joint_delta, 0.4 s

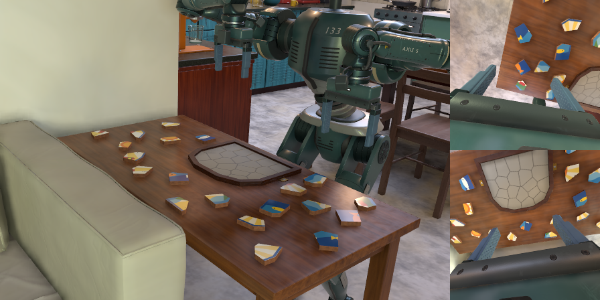R joints 110 28 -88 101 -70 98 -101, 411 -76 314, 0 0 -100, 7 100 0, 100. L joints 105 61 -95 92 98 -98 31, 477 350 251, 0 0 -100, -2 -100 0, 104. Torso joints 319. Base. Camera 1445 884 605, -68 -64 -35, -70 72 5

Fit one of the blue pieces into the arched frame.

R496596446565474460807459 L450536490562471554425469 B500500500
